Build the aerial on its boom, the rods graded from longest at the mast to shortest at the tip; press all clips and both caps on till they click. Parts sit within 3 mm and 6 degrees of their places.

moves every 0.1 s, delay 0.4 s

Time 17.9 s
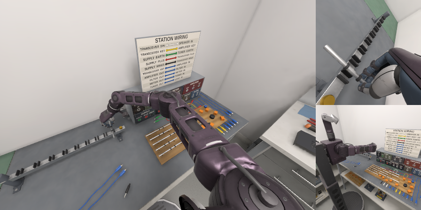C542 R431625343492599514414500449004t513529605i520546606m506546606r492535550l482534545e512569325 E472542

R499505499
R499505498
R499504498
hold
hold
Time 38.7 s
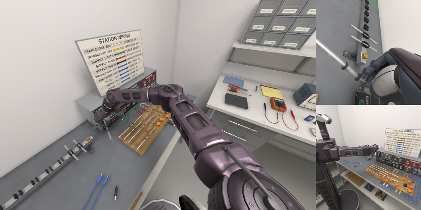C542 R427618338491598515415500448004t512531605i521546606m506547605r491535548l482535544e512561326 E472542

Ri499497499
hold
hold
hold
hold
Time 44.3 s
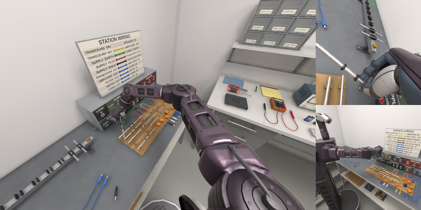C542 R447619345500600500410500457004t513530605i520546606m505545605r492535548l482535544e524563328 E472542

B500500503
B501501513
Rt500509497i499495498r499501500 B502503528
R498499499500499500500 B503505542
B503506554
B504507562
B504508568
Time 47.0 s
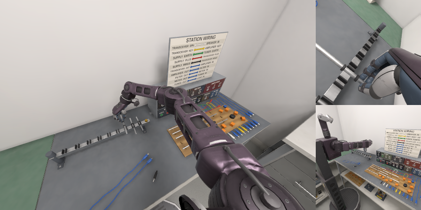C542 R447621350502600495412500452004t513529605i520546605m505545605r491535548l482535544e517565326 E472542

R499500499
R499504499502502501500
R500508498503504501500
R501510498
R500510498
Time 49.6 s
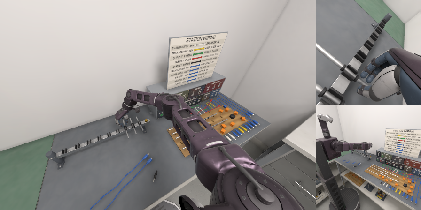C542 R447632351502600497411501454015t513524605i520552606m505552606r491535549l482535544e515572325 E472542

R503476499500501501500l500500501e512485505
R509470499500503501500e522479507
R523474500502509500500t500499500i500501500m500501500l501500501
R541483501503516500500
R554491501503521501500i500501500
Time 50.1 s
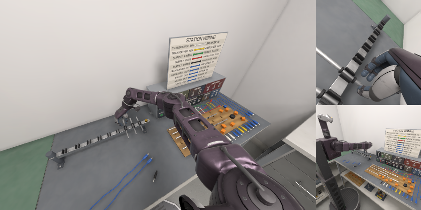C542 R447628351502600497411501454016t513525605i520554605m505554606r491534555l481534548e516571325 E472542

R558496500503525502500t500499500
R557498500504527501500l500499501e567484486
R556499501504527500500e559483482
R557500504505529499500
R556500506505531499500
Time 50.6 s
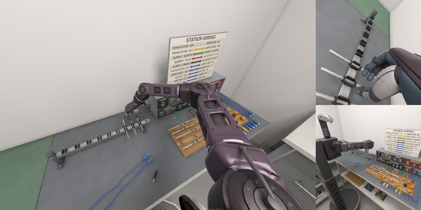C542 R466619352500600502402501479018t513524605i520555605m505555606r491534555l482534549e541561328 E472542

R553499509504530499500
R549499511504529498500
R544500513504527497500
R538500514503524497500
R533500514503521498500
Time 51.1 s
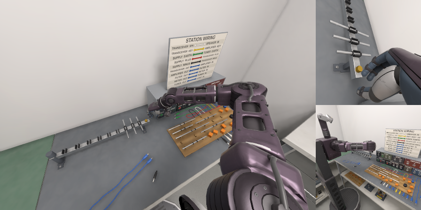C542 R497619355503599510406500533019t513523605i520555605m505555606r491534555l482533550e572555318 E472542

R528499513503517498500
R522499510502513498500
R517500508501510498500
R511500505500507498500
R504500502500503499500
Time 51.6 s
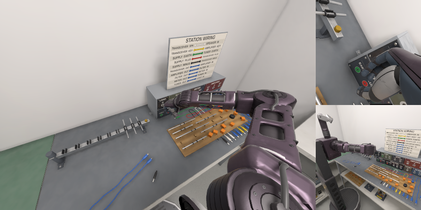C542 R519619363512598513429499571019t513523605i520555605m505555606r491534555l482533550e585556308 E472542

hold
R499499500
hold
R499499499
B500501495
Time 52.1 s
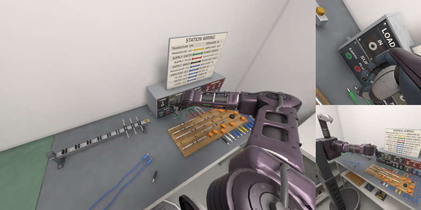C542 R526619366516598512439500579019t513523605i520555605m505555606r491534555l482533550e587557306 E472542

B500506481
B500511464
B500515451
B500516448
B500514453
B500510467
B500504486
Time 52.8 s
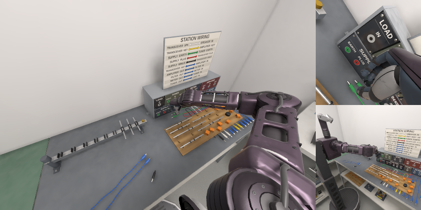C542 R526619365516598512439500579019t513523605i520555605m505555606r491534555l482533550e587556305 E472542

hold
hold
R500511500 B500500499
R499522500
R499531500
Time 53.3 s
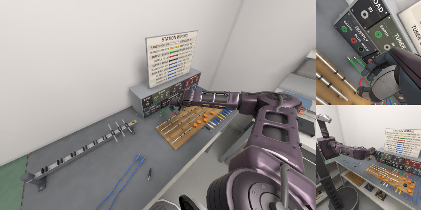C542 R526619366516598512439500579019t513523605i520555605m505555606r491534555l482533550e587557307 E472542

R500534500
R501531500
R500524499
R499513499
R499504499
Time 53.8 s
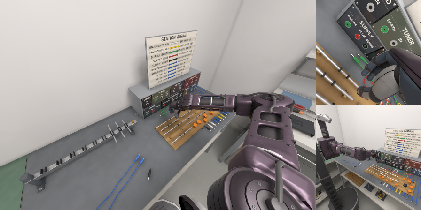C542 R526627366516598512439500579019t513523605i520555605m505555606r491534555l482533550e585559308 E472542

R499500499
hold
R499500499
R500505499
R500511498
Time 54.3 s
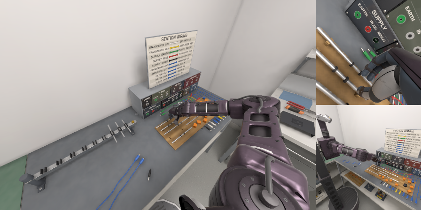C542 R527638366516598512439500579019t513523605i520555605m505555606r491534555l482533550e583562310 E472542

R499514498
R499513499
R499511500
R499509499t500506500i500495500m500494500
R499506499
R500504499t500506500i500494500m500494500
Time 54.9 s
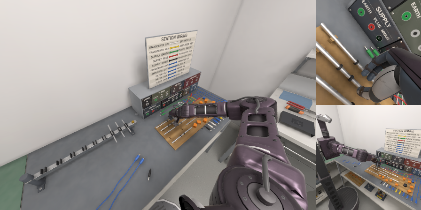C542 R527642366516598512439500579019t513523605i520555605m505555606r491534555l482533550e582564310 E472542

Rt500505500i500494500m500494500
Rt500505500i500494500m500494500
Rt500500499i500494499m500499499
Rt500505498i499498499m500497498
Rt501510496i499497498m500495497r500500498l501501498
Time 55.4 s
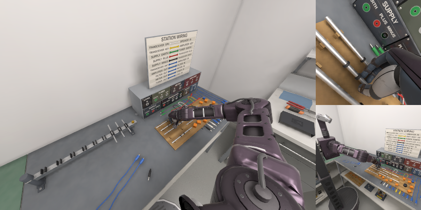C542 R527647366516598512439500579008t513529605i520550606m505549606r491534555l482533550e580566311 E472542

Rt501510497
Rr500500497l501500498
Ri499496499l500500498
R499499499t501508498r500500498l500500498
R498499499
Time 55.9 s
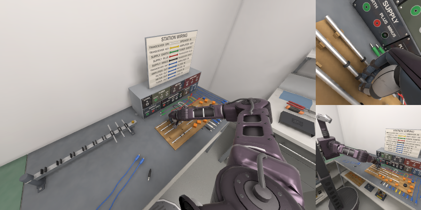C542 R527647366516598512439500579004t513530604i520546606m506547606r491534555l482533549e580566311 E472542

Rm499495498r500500498l500500498
hold
hold
R499490499r500501498l500501499
R499480499
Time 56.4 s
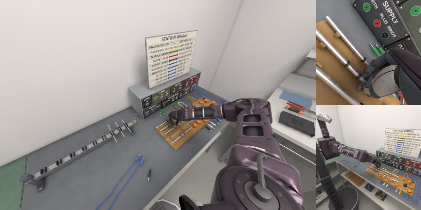C542 R526647366516598512439500579004t513530605i520546606m506547606r491534552l482533546e580566311 E472542

R497469499e508484496
R493462498500497500500
R480458497500491500500
R466459497500485500500
R454468495500480500500
R447478494499477500500
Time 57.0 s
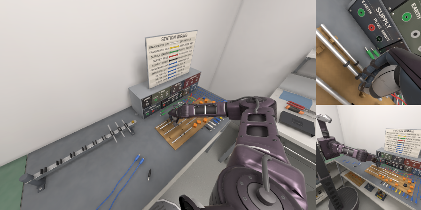C542 R526639366516598512439500579004t513530605i520546606m505547606r491535549l482534544e582562310 E472542

R443487492499475500500
R442492490500475500500
R442497488500475500500
R442499487500475500500
R443500485500475501500
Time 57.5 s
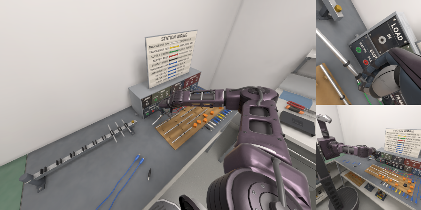C542 R507621364512598516419500558004t513530605i520546606m505547606r491535549l482534544e577556315 E472542

R443499484501475501500e456499514
R444499482501476500500e453501511
R444499480500477500500e452507508
R445500478500477501500e454512504
R446499477500477501500
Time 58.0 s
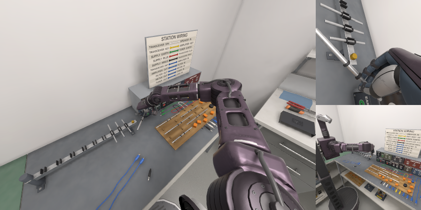C542 R476619359503598519401501515004t513530605i520546606m505547606r491535549l482534544e556555325 E472542

R449499475500479500500
R453500476501481500500
R458500477501483501500
R463500479500485501500e460507490
R470502482500487500500
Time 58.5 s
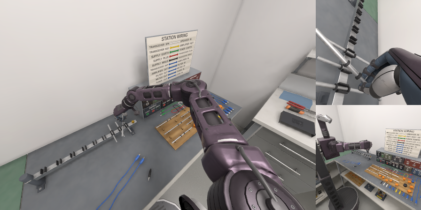C542 R445619348494598518404500471004t513530605i520546606m505547606r491535549l482534544e530559329 E472542

R476504485501490500500
R484508490501494500500
R492510494
R497507497500499500500
hold
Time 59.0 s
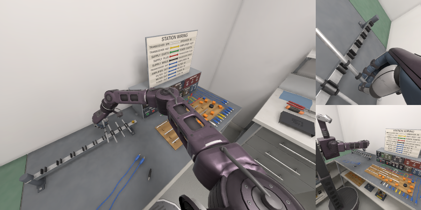C542 R424619337489598516417500444004t513530605i520547606m505547606r491535549l482534544e508565324 E472542

hold
hold
R500503499499498499500
R501508499498497499500
R500510498499498499500
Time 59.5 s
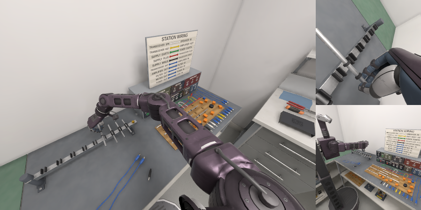C542 R419623335488598515421500439004t513530605i520547606m505547606r491535549l482534544e502568321 E472542

R500509499
R500509499
R500508499t500509497m500497498r500501499
R499507498
R499506498
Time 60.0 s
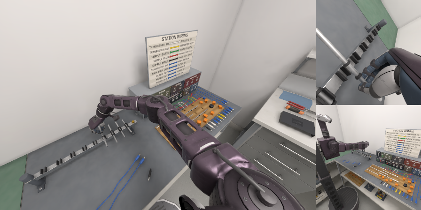C542 R420626335489598513423500436004t513530605i520547606m505547606r491535549l482534544e500570320 E472542

R500506499
R500505499
R500504499
R500504499
hold
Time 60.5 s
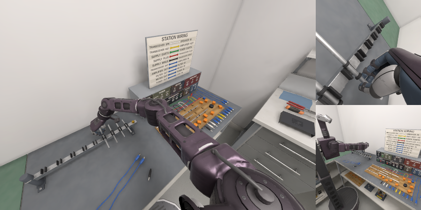C542 R419631335489598513423500436004t512531604i520547606m506547605r492536548l482534544e499573319 E472542

hold
hold
hold
hold
hold
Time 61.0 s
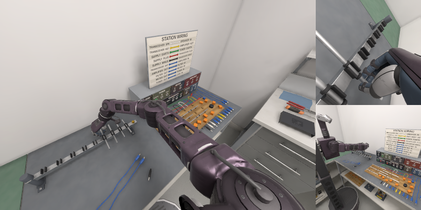C542 R420633335489598514423500436004t512531604i520547606m506547605r492536548l482534544e499574318 E472542

hold
Rt501504499i499498499m500498499
R501500498t499500500i500499500m500499500
Rt500498500i500502500m500502500
Rt500496500i500504500m500504500
Rt500494500i500508500m500507500r500500501l500500501
R499499499t500496500i500506500m500505500l500500502
Ri500503500m500502500r500498505l501499504
Rl501499504
R500495499r500500503l500500502
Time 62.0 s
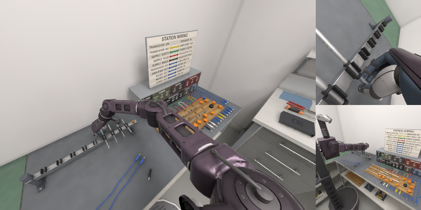C542 R420633335489598514423500437008t512528605i520549606m506549606r492536548l482534544e499574319 E472542

R500486499r500500503l500500501
R502476500500501500500r500500502l500500501
R506469503500503500500e513479510
R517472510500511500500t500499500i500501500m500501500r500500501e528476515
R532482519501521500500e543478519
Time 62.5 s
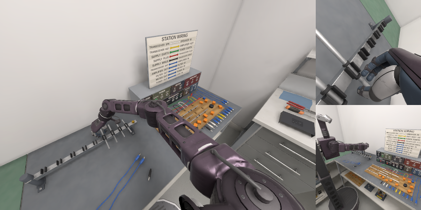C542 R420632335489598513423500436017t512525605i520554606m506554606r492534553l482534548e499574319 E472542

R544491525501528500500e554479517
R550496526501531501500e554478513
R551498523501532501500e551475508
R550499520500532500500
R548499516500531500500
